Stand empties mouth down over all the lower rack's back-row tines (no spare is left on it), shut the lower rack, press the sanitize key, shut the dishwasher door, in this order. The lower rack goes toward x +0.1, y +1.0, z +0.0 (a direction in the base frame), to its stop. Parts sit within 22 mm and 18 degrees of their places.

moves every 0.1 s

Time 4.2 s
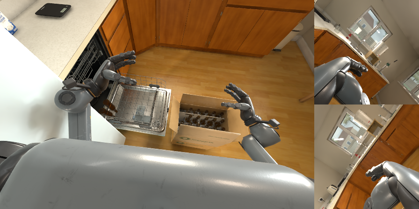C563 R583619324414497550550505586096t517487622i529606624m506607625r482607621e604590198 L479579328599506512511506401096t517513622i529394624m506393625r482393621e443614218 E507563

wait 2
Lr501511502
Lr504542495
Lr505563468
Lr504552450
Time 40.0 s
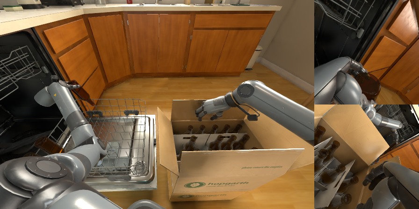C542 R561611349503597525400500509041t517518624i526575625m506576624r487540566e615563254 L368605413537544582593492463048t516485623i526421625m506418624r486457556e437606305 E524542

R500523500 L466524521482485509500
R500510500 L474517517486489507500
L483510511490492505500
L493504505
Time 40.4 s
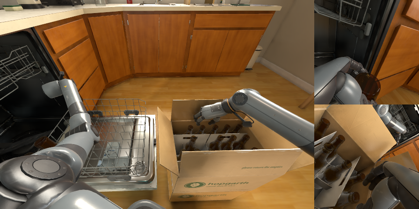C542 R561617348503597525400500509041t517518624i526575625m506576624r487540566e614566254 L356614419518564575598496480048t516485623i526421625m506418624r486457556e431596313 E524542

L499500502499498501500
hold
hold
hold
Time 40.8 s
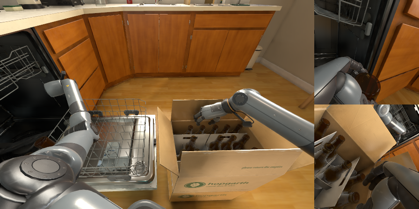C542 R561617348503597525400500509041t517518624i526575625m506576624r487540566e614566254 L355614420516565574598497481048t516485623i526421625m506418624r486457556e431595313 E524542

hold
hold
hold
hold
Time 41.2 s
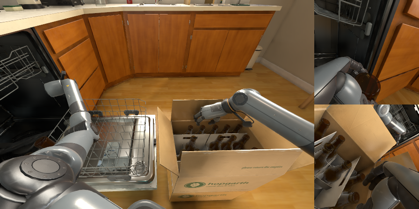C542 R561617348503597525400500509041t517518624i526575625m506576624r487540566e614566254 L355614420516565574598497481048t516485623i526421625m506418624r486457556e431595313 E524542

R500511501501500500500 L499502501
R500523501e498507500 L498506501501500501500t505467492i499514498
R500530500 L497510502502500502500
R500530500t500503500i500496500m500498500 L497515501503500502500
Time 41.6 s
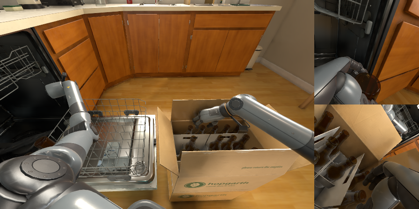C542 R561625349503597526400500509041t517518624i526575625m506576624r487540566e613569254 L354617420515564575598498481048t517485624i526421625m506418624r486457556e431595313 E524542

R500525500t500505500i499494500m500496500 L498517500
R500518500i499494500m500496500 L499520500500500499500
R500509500t500504500i499494500m500496500 L498522500500500498500
Rt500504500i499494500m500496500 L496526499500499498500
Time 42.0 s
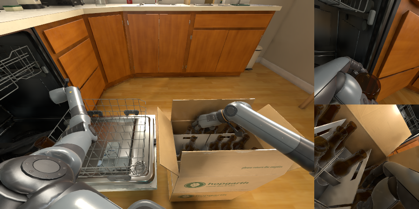C542 R561634349503597526400500509031t517523624i525569625m506571624r487540566e612573255 L354626421516563576598498481048t518485624i526421625m506418624r486457556e429595312 E524542

R500500500t500504500i499494500m500496501 L495529499500499497500
Rt500499500i500498500m500496501 L496529499500500497500
Rt500499500m500495500 L496525500500500497500
Rm500494499 L496521500500500498500
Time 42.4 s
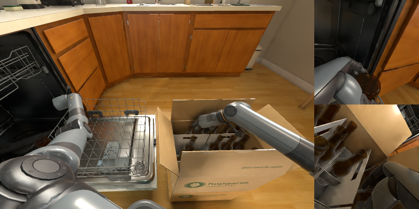C542 R561634349503596526400500510027t516522624i525566625m506566625r487540566e612573254 L352638421518562576598494481048t518485624i526421625m506418624r486457556e425591313 E524542

R501495500m500494499 L497515500500500498500t502467492
R502490501m500495500 L498510499
R502483502m500495500 L499504499
R503478502m500495500 L500500499500499500500
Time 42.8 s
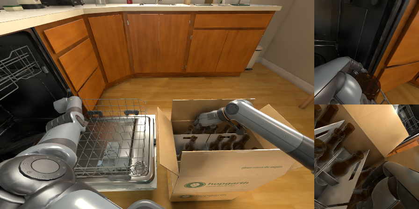C542 R561630349503596526400500510024t516522624i525565625m506560625r487540566e612571255 L351643421520562576598492481048t517485624i526421625m506418624r486457556e421585315 E524542

R503477502m500495500
R503477502m500495500 L500500500500500500500
R502477501m500495500e503488501
R501478501t501510498i500494498m500497498e503488500
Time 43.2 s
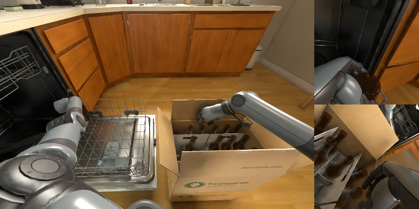C542 R563620350503596526400500510020t516523624i525565625m506554625r487540566e613567255 L351643421519562576598492482048t517485624i526421625m506418624r486457556e421585315 E524542

R501477501t502522495i499488497m500493496r500500498e502489501
R501478500t500506500i500495500m500499500r500500501e502491500
R500485500t500501501i500499501r500500501e501494501
Rt499497502i500499501e501497499
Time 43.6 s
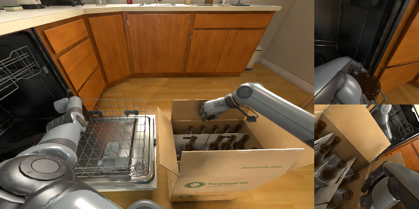C542 R563611350503596526400500509004t517534623i525558624m506550624r487540567e614563255 L351643421519562576598492482048t517485624i526421625m506418624r486457556e421585315 E524542

Rt500502501i500496500
Rt500504500i500495500
Rt500499500i500504500m500509500
R500501500t500492500i501511500m500515500
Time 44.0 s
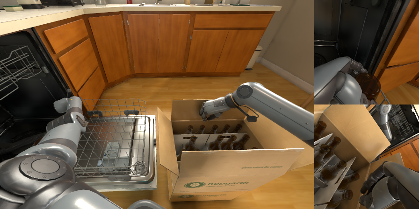C542 R563611350503596526400500510002t517536623i524555625m506553624r487540567e614563255 L351643421519562576598492482048t517485624i526421625m506418624r486457556e421585315 E524542

R499503499t500486500i501514500m500516500
R498505499t500485500i502516500m500517500
R498507498
R498507498500500501500
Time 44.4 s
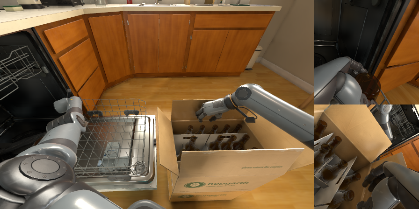C542 R562613350503596526400500509036t517520623i526573624m506573624r487540567e614564255 L351643421519562576598492482048t517485624i526421625m506418624r486457556e421585315 E524542

R498507498
R497507498i500501500
R497507498
R498506499
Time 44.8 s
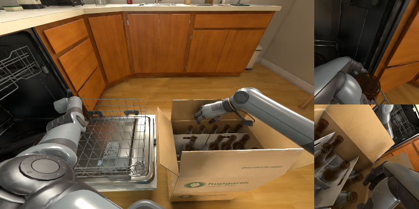C542 R561616349502597526400499510041t517518623i526575624m506575624r487540567e614565254 L351643421519562576598492482048t517485624i526421625m506418624r486457556e421585315 E524542

R499504499
hold
hold
hold
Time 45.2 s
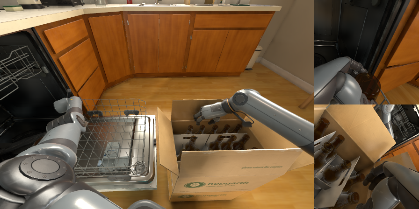C542 R561617349502597526400499509041t517518623i526575624m506575624r487540567e614566254 L351643421519562576598492482048t517485624i526421625m506418624r486457556e421585315 E524542

R500511500
R501523501499500499500
R501530501
R501529500t500503500i500498500m500498500
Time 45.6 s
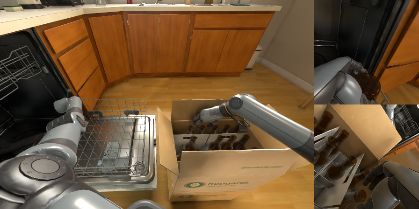C542 R561625349503597525400500510041t517518623i526575624m506575624r487540567e613569255 L351643421519562576598492482048t517485624i526421625m506418624r486457556e421585315 E524542

R500525499t500505500i500496500m500496500
R500518500i500496500
R499509500t500504500i500496500m500496500
R500503500t500503500i500496500m500496500
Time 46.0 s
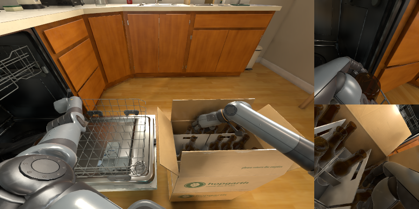C542 R561634349503597525400500509032t517523623i526571624m506571624r487540567e611573255 L351643421519562576598492482048t517485624i526421625m506418624r486457556e421585315 E524542

Rt500503500i500496500m500496500
R500500500t500504500i500496500m500496500
Rt500504500i500496500m500496500
Rt500499500i500501500m500496500
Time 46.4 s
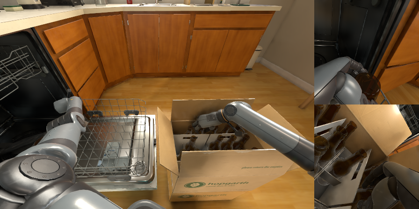C542 R561634349503597525400500510025t517525624i525568625m506566624r487540567e611573255 L351643421519562576598492482048t517485624i526421625m506418624r486457556e421585315 E524542

Rm500496501
Rm500496500
R500501500t501508498i500496499m500499499r500500499
R500500500t501517496i499492498m500496497r500500497
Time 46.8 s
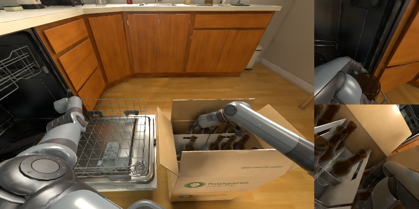C542 R561634349503597525400500509025t517524623i525568624m506563625r487540567e611573255 L351643421519562576598492482048t517485624i526421625m506418624r486457556e421585315 E524542

R501495500t501517496i499492498e502495500
R502489501t501516496i499492498m500494497r500500497e503491500
R502482502t502518495i499490498m500492497r500500497
R502478502t502521494i499489497m500490496r500500497
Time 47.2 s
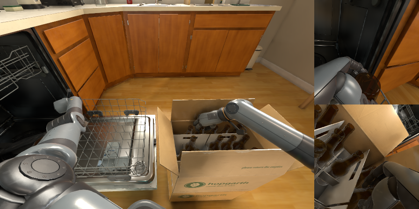C542 R562630349503597525400500510022t516527623i525567624m506564624r487541563e612571255 L351643421519562576598492482048t517485624i526421625m506418624r486457556e421585315 E524542

R503475503t503524492i499487496m500489495r500500497
R503475502t503527491i499485496m500488495r500500497
R502477501t504530489i499484495m500486494
R501477501r500501497
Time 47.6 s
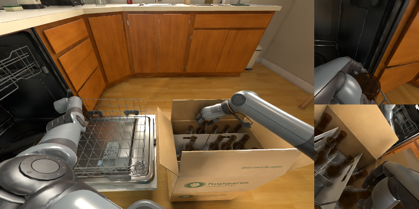C542 R563620350503597525400500509021t516528623i525567624m506563624r487541559e613567255 L351643421519562576598492482048t517485624i526421625m506418624r486457556e421585315 E524542

R501477501
R501477500
R500484500r500501499
hold
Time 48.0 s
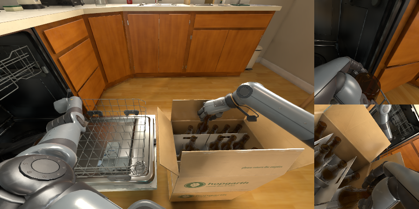C542 R563611350503597525400500510021t517528623i525567624m506563624r487542557e614564255 L351643421519562576598492482048t517485624i526421625m506418624r486457556e421585315 E524542

hold
hold
R500492500 Lt502475495i500510499m500515497
R500483500 Lt501491499i500503500m500505499
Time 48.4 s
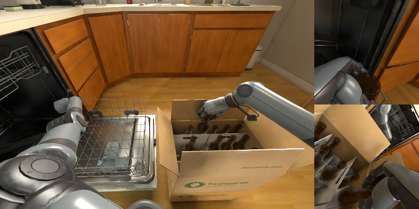C542 R563610350503597525400500509021t517528623i525567624m506563624r486542557e614563255 L351643421519562576598492482049t517485624i526421625m506418624r486457556e421585315 E524542

R499469500e502483502 Lt500501500i500499500m500499500
R499457499 L500499500t500501500i500499500m500499500
R499447499 Lt500501500i500498500m500499500
R498444498500500501500 Lt500502500i500498500m500498500
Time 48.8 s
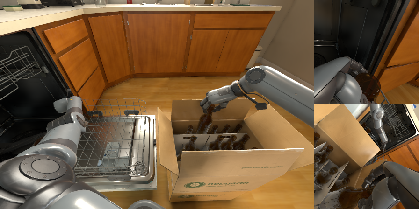C542 R563594350503597525400500509021t517528623i525567624m506563624r486542557e615556256 L351643421519562576598492482053t517488624i527419625m506416624r486457556e421586315 E524542

R494445498498501505500 Lt500506500i500495500m500495500r500501502
R490450497496501510500e498485506 L500498499t500512500i501490500m500489500r500501505
R485459497495502517500e498492505 L500494497t500511500i501490500m500490500r500501505
R481465498494502522500 L499488494t500507500m500495500r500501505
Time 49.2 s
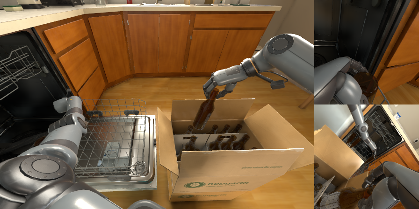C542 R558572349489597521402487511021t516528623i525567624m506563624r486542557e614550258 L351642420519562576598492482073t517497624i528410625m506406625r487458560e423588314 E524542

R479469499493502524500 L498479488m500501500r500501505
R478469501493503525500 L501471485501502498500t500503500i500496500m500499500r500501504
R478470502494503525500 L512467485502505495500t500504500i500496500m500497500r500501503
R477472503494503525500 L523463488504508491500t500503500m500497500r500501502
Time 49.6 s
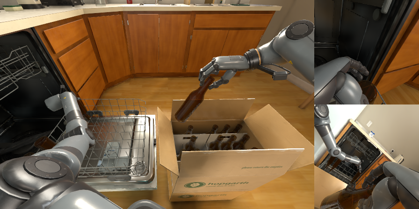C542 R547559349456589513413454518021t516528623i525567624m506563624r486542557e612554260 L353631415523560577597489479081t517502624i528405625m506404625r487459565e429599309 E524542

R476473505495503525500e495513505 L534461490506511488500e517514494
R476474506495503525500 L538459490508514486500
R475474506495504525500 L539457489510516486500
R473476506495504525500 L537457487512517487500
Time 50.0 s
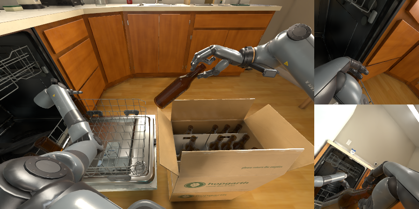C542 R536547351428568510435428526021t516528623i525567624m506563624r486542557e609560263 L368613410546545576589475461083t517504624i528404625m506403624r487460567e435605306 E524542

R471476506495504525500e487529506 L536456485513518487500
R470477506495505525500e485531506 L533455484514518488500
R468477506495506525500e482532506 L531453483515518489500
R466477505495506524500e478533506 L531452482516518490500
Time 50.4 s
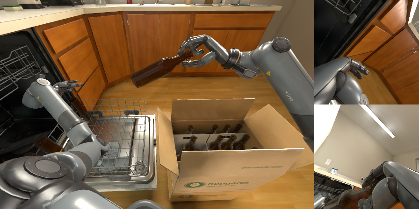C542 R522536354409539511467413536021t516528623i525566624m506563624r486542557e603572266 L383593403570520569571472435083t517504624i528404625m506403624r487460567e439606306 E524542

R464477503495506524500e477529506 L530453481517518491500
R462478501495507525500e478524505 L528454481518518492500
R461479499494507524500 L526454481518518492500
R462480498494507522500 L526455481518518492500
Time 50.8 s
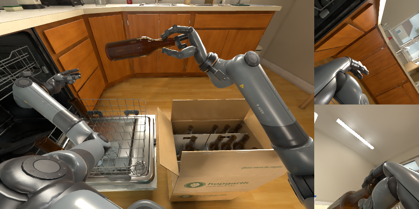C542 R506525355402507518502411545021t516528623i525566624m506563624r486542557e593582268 L396573394586495551549484414083t517504624i528404625m506403624r487460567e441605308 E524542

R470485498495505517500 L525455480519517493500
R479490497497504511500 L525455480519517494500e508488514
R490495498499502506500 L526455480519517494500e504491510
L527455480520517495500e499496503
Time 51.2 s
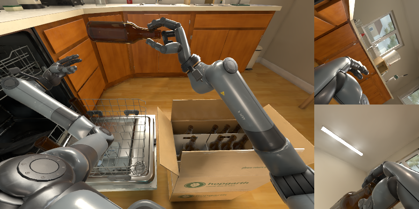C542 R497520355403491524520415549021t516528623i525566624m506563624r486542557e587585270 L408553384594477525527506404083t517504624i528404625m506403624r487460567e444601312 E524542

L527455480520517495500e495500499
L527455480520518495500e500495505
R500500500500500501500 L528456479520517496500e502493507
L529457480520516497500e502492507
